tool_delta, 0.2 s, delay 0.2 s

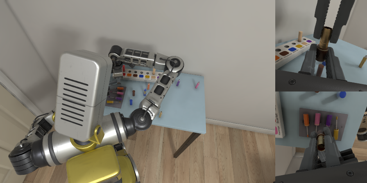R -89 811 618, 0 100 -1, 19 -1 -98, 14. L -89 850 617, 94 0 33, 33 -1 -94, 18. Base. Camera 999, 3 84 55, 100 -3 0

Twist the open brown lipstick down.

R500500500500500500516 L500500500500500500482 B500500500
